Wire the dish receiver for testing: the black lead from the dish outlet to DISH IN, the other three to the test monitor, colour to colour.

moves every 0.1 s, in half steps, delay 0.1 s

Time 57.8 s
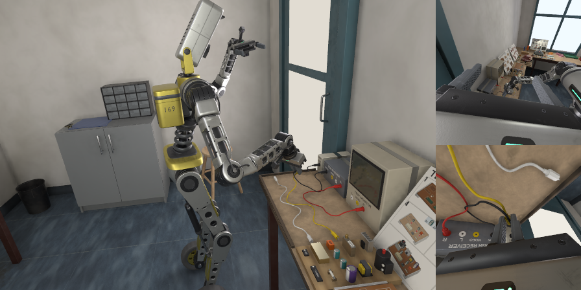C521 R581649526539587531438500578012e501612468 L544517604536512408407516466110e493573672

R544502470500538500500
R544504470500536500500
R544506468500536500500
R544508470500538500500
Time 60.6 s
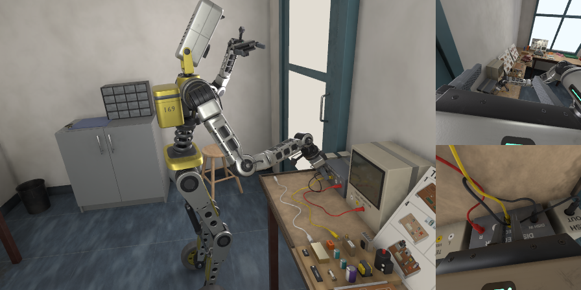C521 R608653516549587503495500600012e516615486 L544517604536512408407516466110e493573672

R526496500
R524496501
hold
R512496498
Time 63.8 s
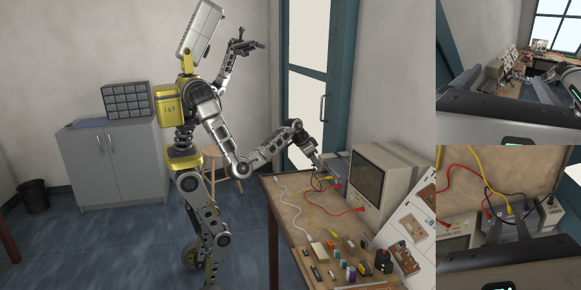C521 R597636515550587503494500600028e511615481 L544517604536512408407516466110e493573672

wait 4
R496498499500500500540
R492496499500500500540
R488494498500500500540
R484494498500500500515
R482492498
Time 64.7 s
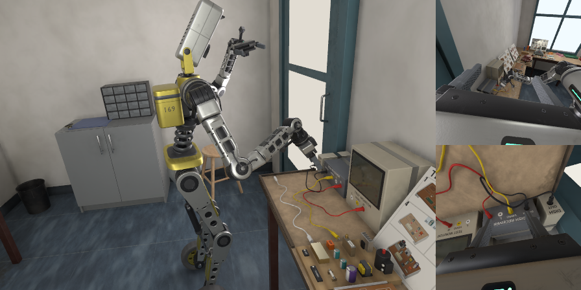C521 R596635515550587503494500600069e511615480 L544517604536512408407516466110e493573672

R482494500
R484494500
R488496500
R494498499
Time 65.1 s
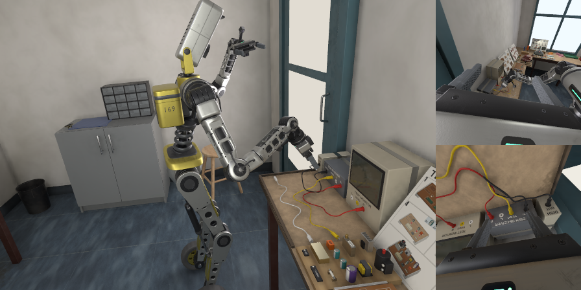C521 R592633515550587503494500600075e508615479 L544517604536512408407516466110e493573672

R498500500
hold
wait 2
R497504480500508500460
R496508456500516500460
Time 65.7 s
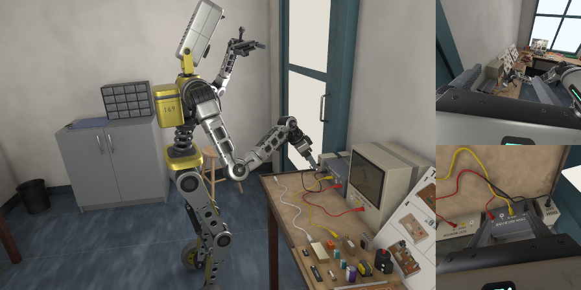C521 R591633515550587503494500600075e508615478 L544517604536512408407516466110e493573672

R492512428500526498460
R492516408500534498485
R490518396500538500500
R490518392500540500500
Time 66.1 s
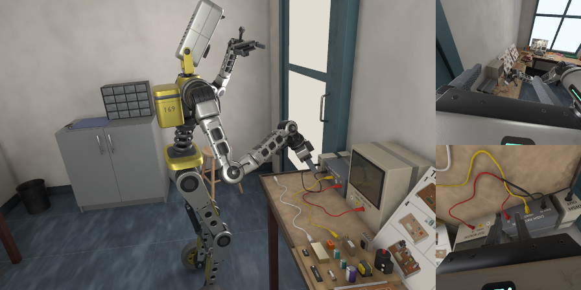C521 R590635501550586494512500599028e502616475 L544517604536512408407516466110e493573672

R490518394500538498500
R490520394498538498500
R490520394498540500500
R488518395500540500500
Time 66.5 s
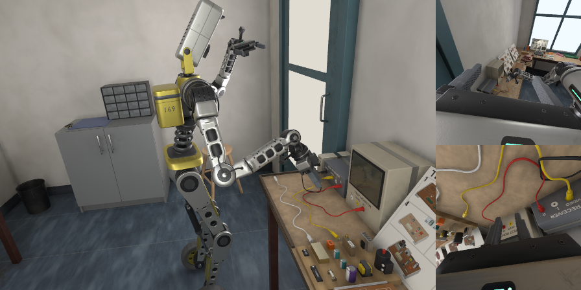C521 R588639478547586480540500592028e496615471 L544517604536512408407516466110e493573672

R488518395500538498500
R490518394498538498500
R491520400498538500500
R492520410498534500500
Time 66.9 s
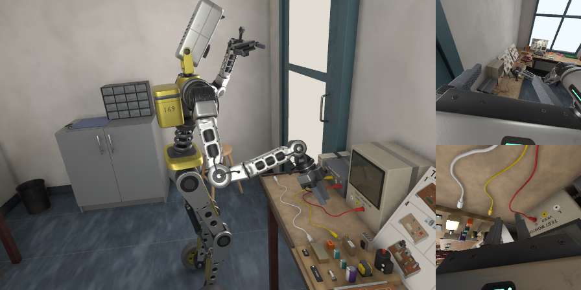C521 R585644455540586467564500576028e494615469 L544517604536512408407516466110e493573672

R497526434498526500500
R501530460500518500500
R502524482500512500500
R501512494
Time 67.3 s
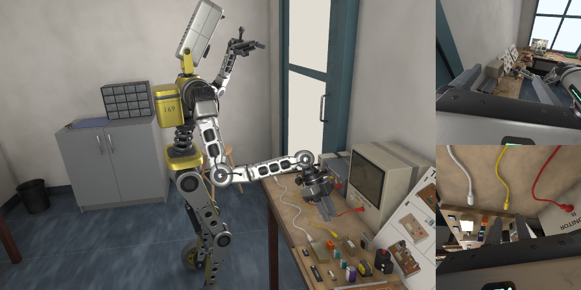C521 R584649440532586459579500562028e496614469 L544517604536512408407516466110e493573672

R502504500
hold
hold
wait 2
R502512500500502500500
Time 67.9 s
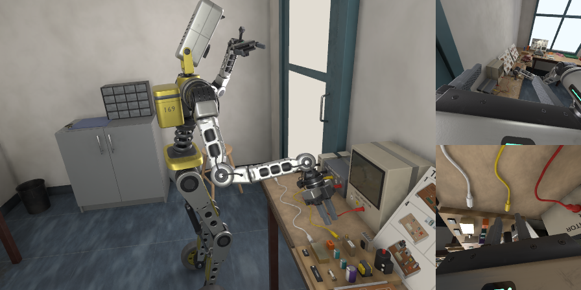C521 R585651439531585458580500560028e497615470 L544517604536512408407516466110e493573672

R504526497
R506540497500502500500
R507546495500504498500
R507540491
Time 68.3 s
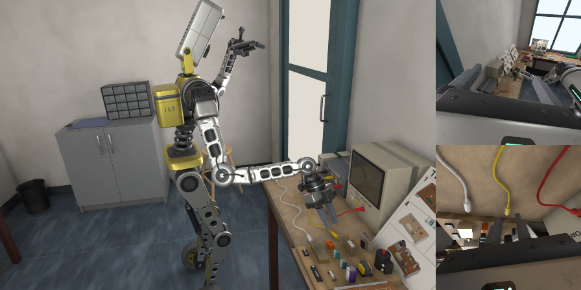C521 R585656439530585458581500559028e497615471 L544517604536512408407516466110e493573672

R507528489
R505514491
R501506494
hold
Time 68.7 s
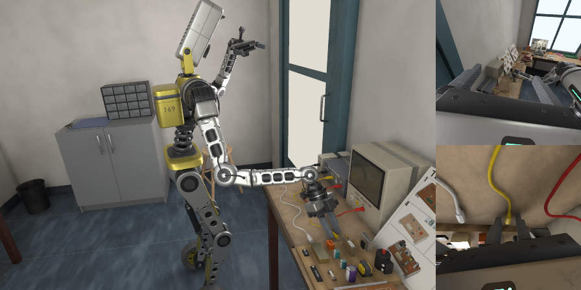C521 R587662437530585457582500558028e499615472 L544517604536512408407516466110e493573672

hold
R500500500
hold
R500500500500500500472
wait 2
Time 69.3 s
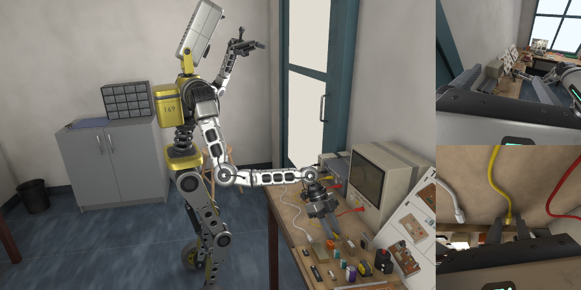C521 R587662437531585457582500558017e499615472 L544517604536512408407516466110e493573672

hold
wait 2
R491496511500496502500
R483488524500490502500
R478472531500482500500e462500485
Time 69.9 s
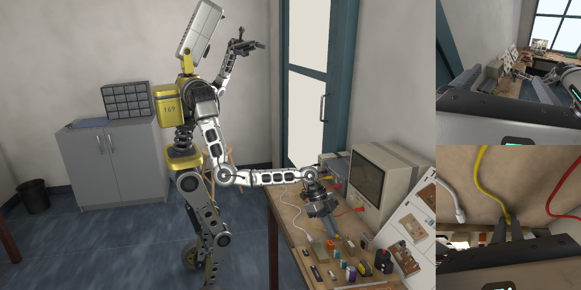C521 R586662437531585458581500559011e498615472 L544517604536512408407516466110e493573672

R478458533500474500500
R486452532500466500500
R498454529500464500500
R516468530500462500500
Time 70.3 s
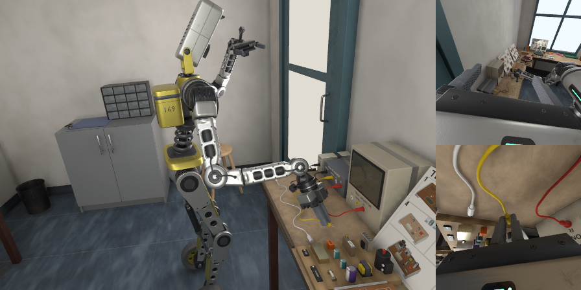C521 R582654444538585464569500573011e489615468 L544517604536512408407516466110e493573672

R531482534500462500500
R539490537500462500500
R542492539502462500500
R542496539502464500500
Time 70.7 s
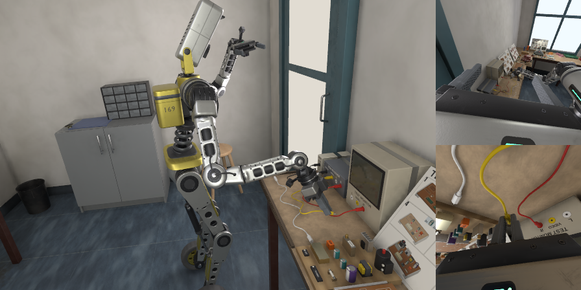C521 R587649452546585476546501589011e490612463 L544517604536512408407516466110e493573672

R541502537500464500500
R541506537500462500500
R541508537500462500500
R539510531500464500500
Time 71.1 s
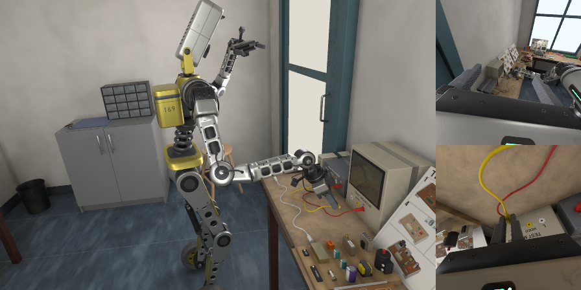C521 R596649460551585490520500598011e497609461 L544517604536512408407516466110e493573672

R537512523500468500500
R534512514502474498500
R531510506500482498500
R520506501500492500500
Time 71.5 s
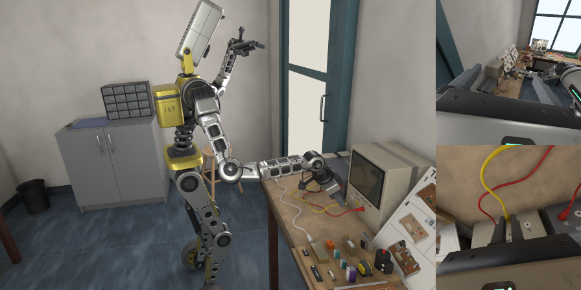C521 R604652465552585502496500600012e504607461 L544517604536512408407516466110e493573672

R512502500
R504500501500500500500
hold
hold
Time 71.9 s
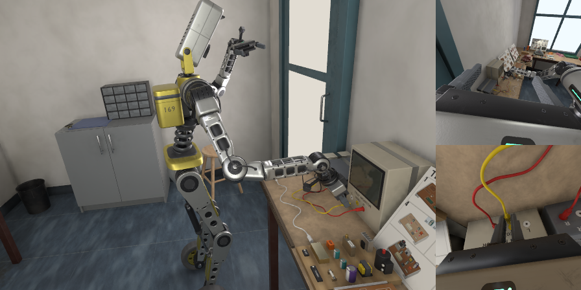C521 R608653465552585504492500600012e507606462 L544517604536512408407516466110e493573672

R500500500
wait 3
R506500501
R514498502500502498500
R518498502
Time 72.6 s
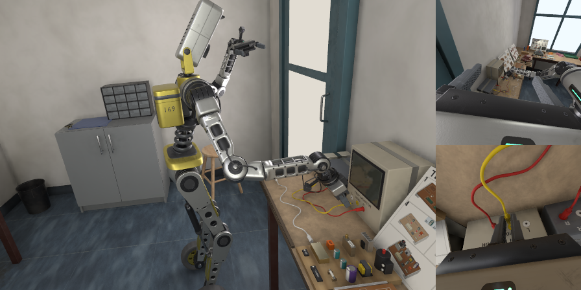C521 R608653465552585504492500600012e507606462 L544517604536512408407516466110e493573672

R516500500
R514500500
R512500500
R510500501
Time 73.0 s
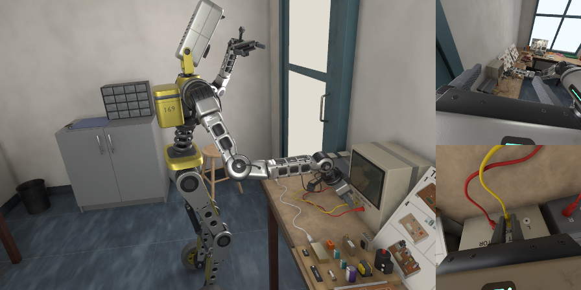C521 R612652466553585503493500600012e510606464 L544517604536512408407516466110e493573672

R510498501
R514498500
R518498502
R522498501
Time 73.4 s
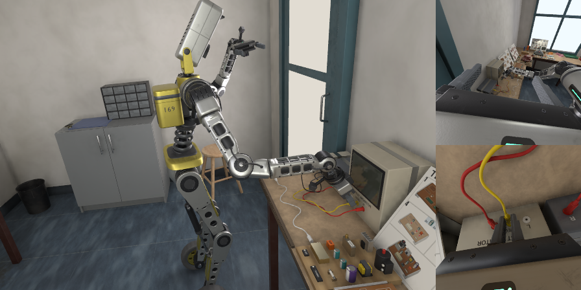C521 R613652466552585504493500600012e512605465 L544517604536512408407516466110e493573672

R527498502
R526498500
R520496501
R514496500
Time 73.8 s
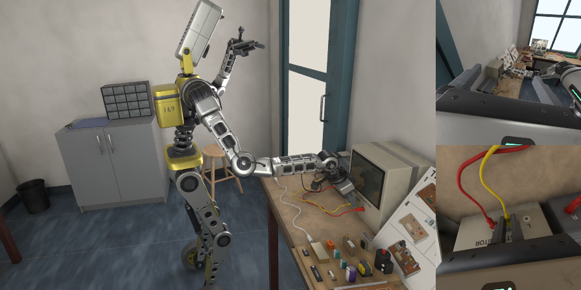C521 R615653466550586503493500600012e515605466 L543517604536512408407516466110e493573672

R506498499
R502498500
R498498500
R498498500
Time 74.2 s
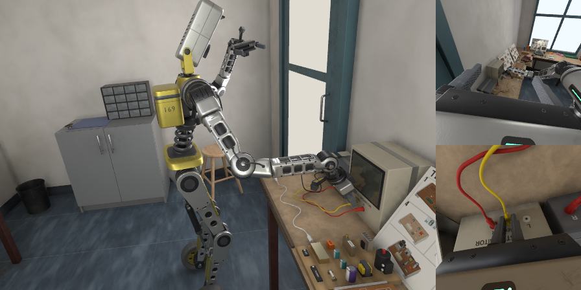C521 R615653466552585503493500600012e514605465 L544517604536512408407516466110e493573672

R498498500502500498500
hold
hold
R498498500500500500516
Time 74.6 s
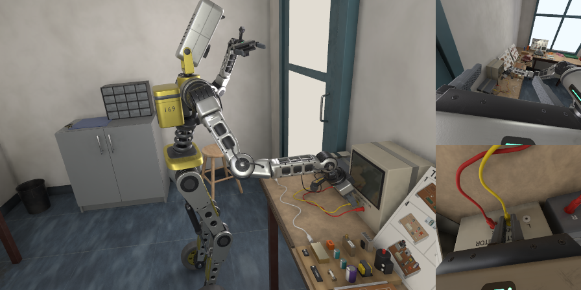C521 R615653466553585504493500600012e513605465 L544517604536513408407516466110e493573672

hold
hold
hold
hold
hold
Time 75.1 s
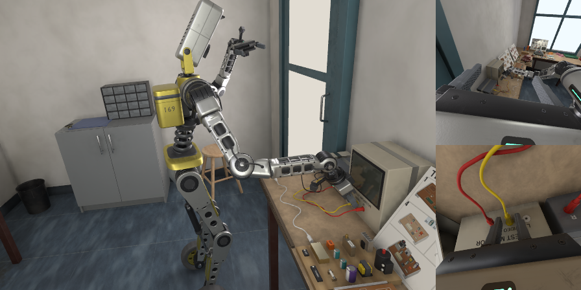C521 R614653466553585504493500600028e513605465 L544517604536512408407516466110e493573672

R488484500500496500500
R474468503500490500500
R452462517500480500500
R430468534500472502500
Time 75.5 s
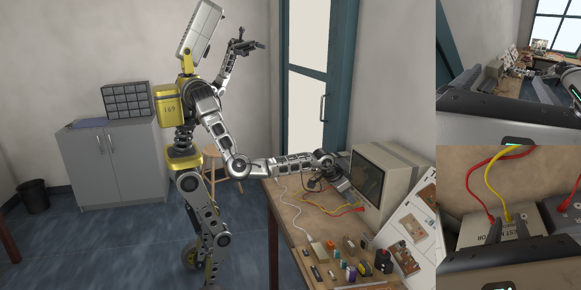C521 R611648467553585506488500599028e510605463 L544517604536512408407516466110e493573672

R417476545500466502500
R414482554500464502500
R415486556500464502500
R415488556500464502500
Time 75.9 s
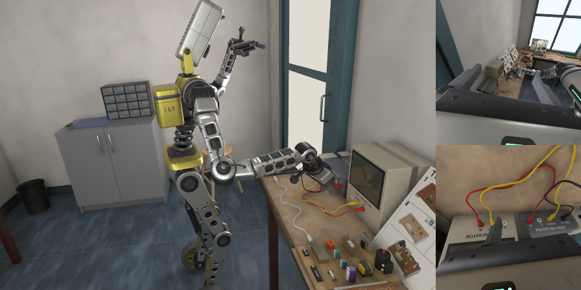C521 R593643477549585519464500593028e497603455 L544517604536512408407516466110e493573672

R414488554500464502500
R417488556498464502500
R423492561498464502500
R435498569500464502500
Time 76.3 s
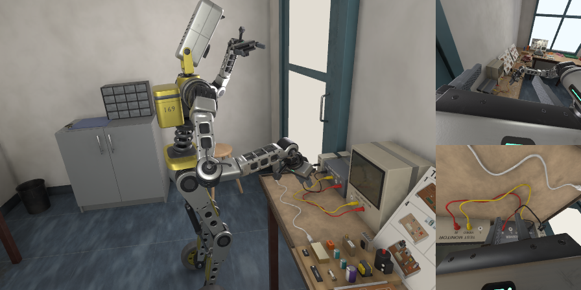C521 R575640488541586530441500581028e485600450 L544517604536512408407516466110e493573672

R450504579500464502500
R463510586500464500500
R470514591500464500500
R470514591500466502500
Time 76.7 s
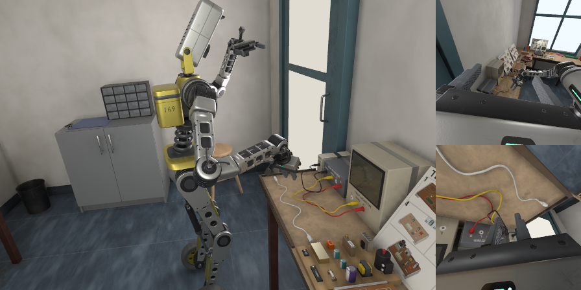C521 R565642506532586539422500562028e484600449 L544517604536512408407516466110e493573672

R470512591498466502500e536522525
R470514589498464500500e535526532
R473516586500466500500
R476520576500468500500
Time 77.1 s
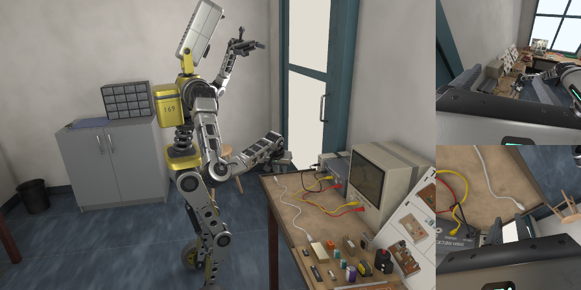C521 R558645525520587545408501540028e491604454 L544517604536512408407516466110e493573672

R483524555500474502500
R492526533500482502500
R498520516500490500500
R499512508
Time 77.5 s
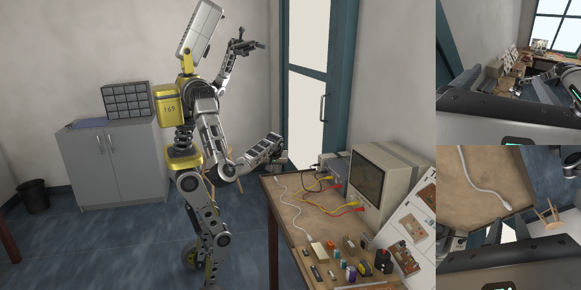C521 R556650536511587547403500524028e497608460 L544517604536513408407516466110e493573672

hold
hold
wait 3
R502514500
R504528501
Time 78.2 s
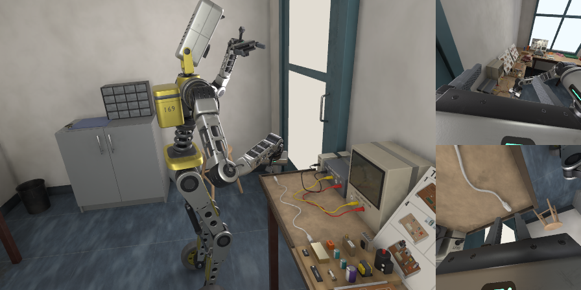C521 R555651536511587547403500523028e497609461 L544517604536512408407516466110e493573672

R504542503
R505548507
R502540512
R502524514
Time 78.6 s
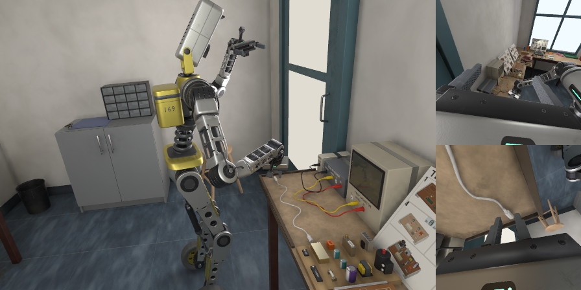C521 R556659537511587547403500523028e496611463 L544517604536512408407516466110e493573672

R500512512
R501504508
hold
hold
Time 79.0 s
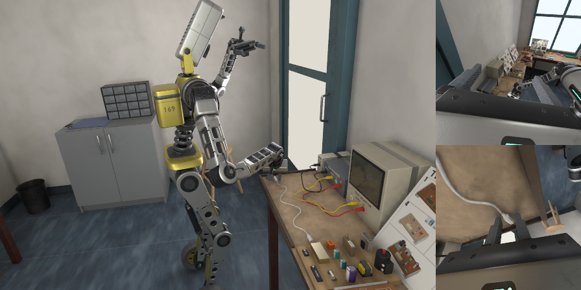C521 R557662540511587547403500523028e496612466 L544517604536512408407516466110e493573672

hold
R498500500500500500472
hold
hold
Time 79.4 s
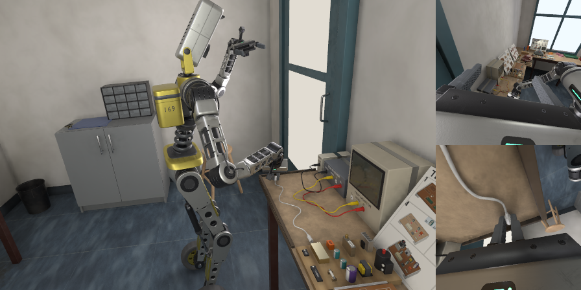C521 R556662540511587548403500523012e496612466 L544517604536512408407516466110e493573672

hold
hold
hold
R498496486500504500500
R494490473500510500500
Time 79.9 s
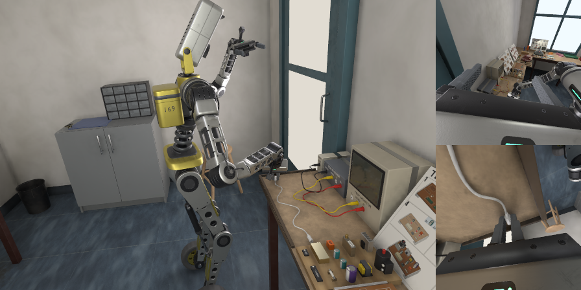C521 R556662540511587547403500523012e496612466 L544517604536512408407516466110e493573672

R491476463500520500500
R491464461500530500500e460488475
R493454465500536500500e459492481
R498454468500538500500e464494487
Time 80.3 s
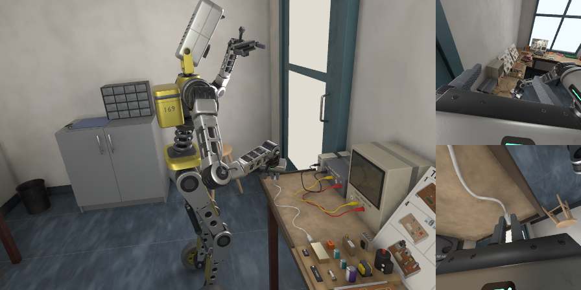C521 R555656532519587545408500540012e490610461 L544517604536512408407516466110e493573672

R513460460500538500500e475494491
R530470450500538500500
R539476442500538500500
R543476442500538500500
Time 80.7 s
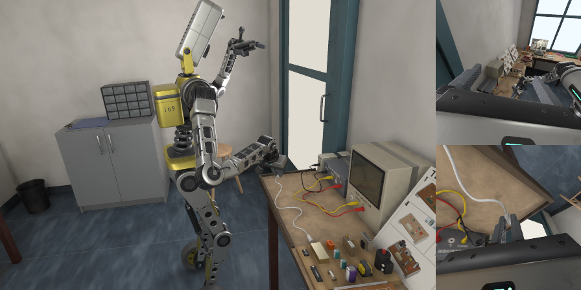C521 R558648522531587538423500564012e484608458 L544517604536512408407516466110e493573672

R543478446500538500500
R548480449500538500500
R557482458498538500500
R564484465498538500500
